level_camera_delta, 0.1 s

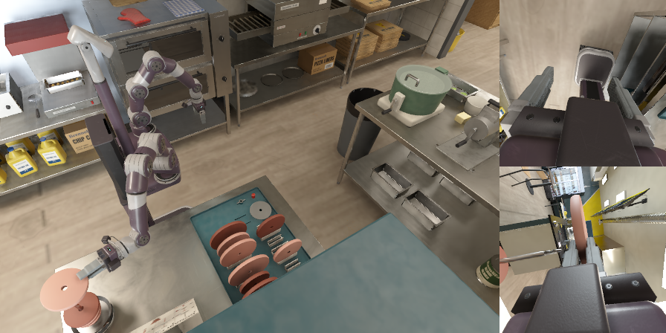R -573 1008 398, -66 -12 -74, 12 -99 6, 16. L -310 1168 1455, 0 100 0, 50 0 -87, 94. Base. Camera 1398, 0 75 67, 100 0 0

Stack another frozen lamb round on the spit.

R467497500503515491484 L500500500500500500500 B500500500
